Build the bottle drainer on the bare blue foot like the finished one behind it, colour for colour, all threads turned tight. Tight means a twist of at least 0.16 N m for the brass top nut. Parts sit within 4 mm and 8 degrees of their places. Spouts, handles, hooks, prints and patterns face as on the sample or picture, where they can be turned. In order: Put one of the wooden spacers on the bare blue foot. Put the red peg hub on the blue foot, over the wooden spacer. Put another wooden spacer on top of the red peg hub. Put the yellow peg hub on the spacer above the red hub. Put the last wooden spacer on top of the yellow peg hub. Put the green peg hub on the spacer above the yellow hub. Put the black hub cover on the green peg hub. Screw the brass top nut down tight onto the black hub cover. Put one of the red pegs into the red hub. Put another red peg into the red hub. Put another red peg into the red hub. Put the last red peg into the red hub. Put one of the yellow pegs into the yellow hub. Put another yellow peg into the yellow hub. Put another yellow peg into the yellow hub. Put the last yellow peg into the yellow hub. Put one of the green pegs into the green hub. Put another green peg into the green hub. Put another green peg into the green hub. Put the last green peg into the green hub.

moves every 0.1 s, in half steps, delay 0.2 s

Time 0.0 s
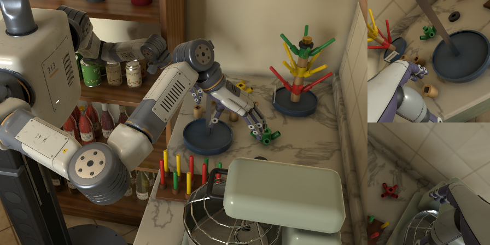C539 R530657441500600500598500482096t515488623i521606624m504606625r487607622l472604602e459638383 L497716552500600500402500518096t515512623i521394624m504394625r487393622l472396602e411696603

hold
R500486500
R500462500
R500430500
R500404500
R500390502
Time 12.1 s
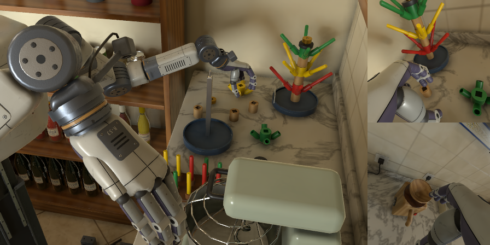C539 R486603334500600500582500442096t515488623i521606624m504606625r487607622l472604602e402598317 L556705549528593476425505434054t515487624i524419626m506419625r490460566l478461559e446679528

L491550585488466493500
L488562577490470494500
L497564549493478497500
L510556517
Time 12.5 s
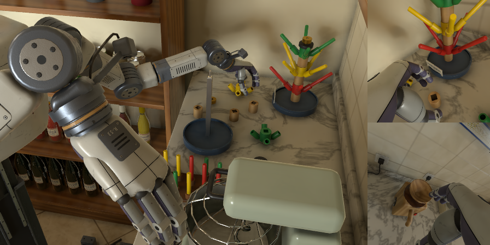C539 R486603334500600500582500442096t515488623i521606624m504606625r487607622l472604602e402598317 L560713566539589475444501417054t515487624i524419626m506419625r490460566l478461559e451679525

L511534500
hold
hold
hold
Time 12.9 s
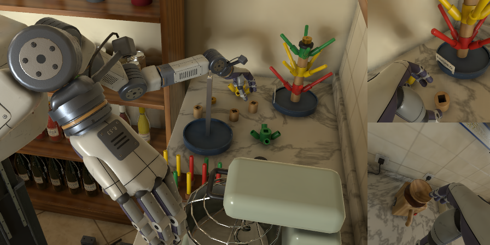C539 R486603334500600500582500442096t515488623i521606624m504606625r487607622l472604602e402598317 L561723570541588476450500414054t515487624i524419626m506419625r490460566l478461559e454679524

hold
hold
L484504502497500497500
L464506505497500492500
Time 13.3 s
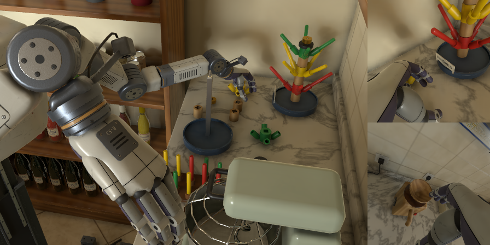C539 R486603334500600500582500442096t515488623i521606624m504606625r487607622l472604602e402598317 L561723570541588476450500414054t515487624i524419626m506419625r490460566l478461559e454679524

L441508508494500489500
L431504511494500489500
L438504509494500489500
L455504505495500491500e446512506
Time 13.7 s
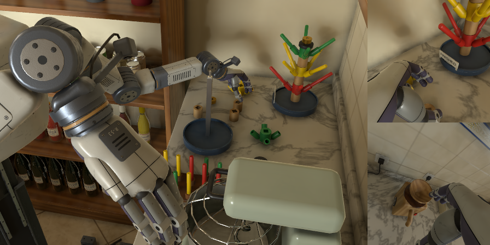C539 R486603334500600500582500442096t515488623i521606624m504606625r487607622l472604602e402598317 L553724571546585473450500414054t515487624i524419626m506419625r490460566l478461559e442684524

L475504503e469504507
Le488502504
hold
hold
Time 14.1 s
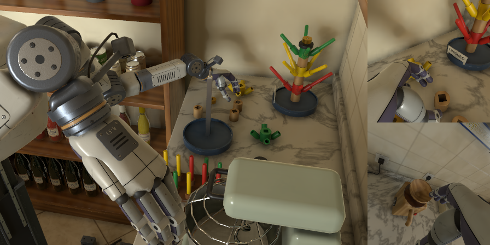C539 R486603334500600500582500442096t515488623i521606624m504606625r487607622l472604602e402598317 L544724572550582471450500414054t515487624i524419626m506419625r490460566l478461559e435686525

L511516494t500495500i500505500m500505500
L523536486
L528542483t500495500i500505500m500505500
L525538486t500496500
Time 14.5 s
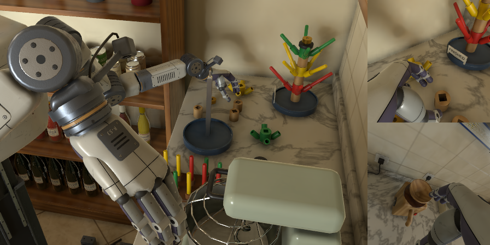C539 R486603334500600500582500442096t515488623i521606624m504606625r487607622l472604602e402598317 L546727571550582471450500414049t515485624i524421626m506421625r490460566l478461559e437686523

L516526492t500501500m500501500
L506514496t500499500
Lt500501500
Lt500499500
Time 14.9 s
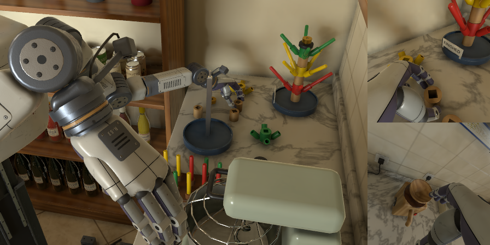C539 R486603334500600500582500442096t515488623i521606624m504606625r487607622l472604602e402598317 L550733568549582471450500414043t515482624i524425626m506425625r490460566l478461559e441686522

L501500498
hold
Lt500495500i500506500m500505500
hold
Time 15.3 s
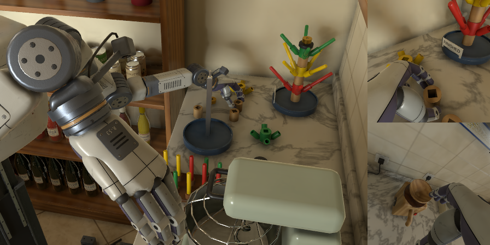C539 R486603334500600500582500442096t515488623i521606624m504606625r487607622l472604602e402598317 L550733568550582471450500414042t515482624i524425626m506425625r490460566l478461559e441686522

Lt500495500i500506500m500505500
Lt500495500i500506500m500505500
Lt500501500i500506500m500505500
Lt500497499i500502499m500501499
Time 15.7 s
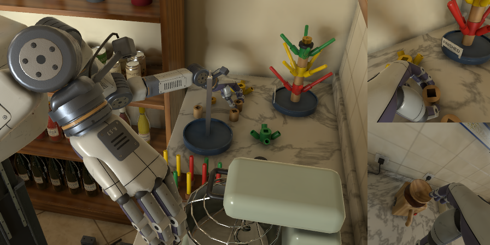C539 R486603334500600500582500442096t515488623i521606624m504606625r487607622l472604602e402598317 L550733568549582471450500414033t515478625i524431626m506429626r490460566l478461559e441686522

Lt501490498i499503499m500502499r500500498l501500499
Lt501483496i499504498m500504498r500500497l501500497
L500496500i499507498m500506498r500500497
L499478502t501485497i499508498m500507498r500500497l501500497
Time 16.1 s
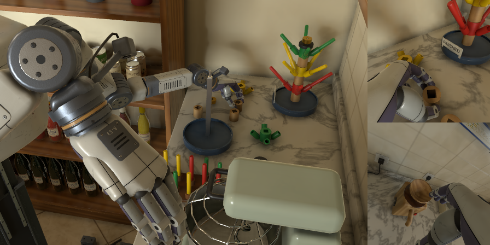C539 R486603334500600500582500442096t515488623i521606624m504606625r487607622l472604602e402598317 L550733568549582471450500414031t515477624i524432626m506431625r490460565l479461559e441686522

L499452502r500500497
L500420500501502498500r500500497l501499498
L503400499i499508498r500500497l500500498
L512390492500504500500
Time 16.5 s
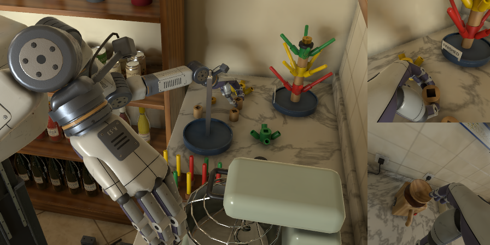C539 R486603334500600500582500442096t515488623i521606624m504606625r487607622l472604602e402598317 L550727568550582471450500414030t515476624i524432625m506431625r490460561l479461555e440686523

L524392484500508500500r500499497l500500498
L548412468500518500500
L569430452500526500500
L568434439499532502500r499499499l500499499
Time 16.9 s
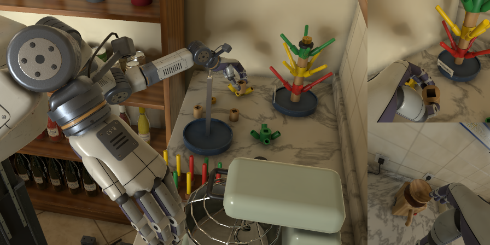C539 R486603334500600500582500442096t515488623i521606624m504606625r487607622l472604602e402598317 L553706566549582469446501416029t515476624i524432625m506431625r491460558l479461553e443681527

L551430432499536502500
L514422432498536499500
L484412433499536497500r500499499l500499499
L464412440500534500500
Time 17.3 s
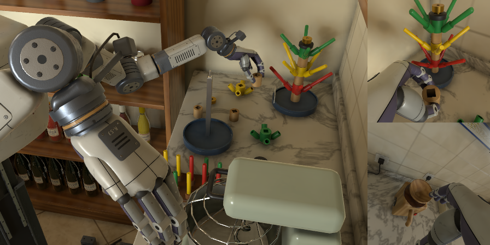C539 R486603334500600500582500442096t515488623i521606624m504606625r487607622l472604602e402598317 L565691553540582459428500430029t515476624i524432625m506431625r490459557l479460552e452674531

L459408440500534500500
L459410442500532500500
L459412442498532499500
L459410442500532500500e504472521
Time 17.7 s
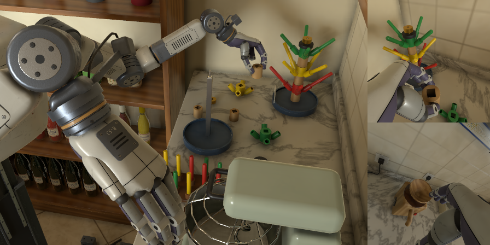C539 R486603334500600500582500442096t515488623i521606624m504606625r487607622l472604602e402598317 L558673540529582451414500449029t515476624i524432625m506431625r490458556l478459551e451671535

L456410443499534502500
L444424458499536502500
L430448480497538501500
L419482514498538499500
